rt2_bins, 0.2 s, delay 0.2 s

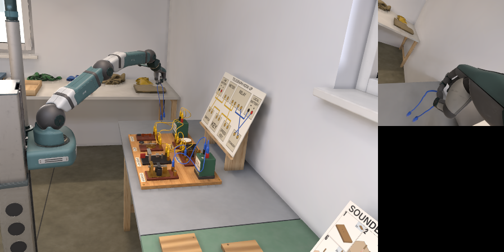R 700 480 299, 12 11 -99, 82 55 16, 0, tips 18 37 106, 20 50 108, 6 44 67. Base. Camera 38 -1443 755, 39 86 -33, 92 -39 7

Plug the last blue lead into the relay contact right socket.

0 128 128 128 128 128 128 255 128 128 128 128 128 128 128 128 128 128 128 128
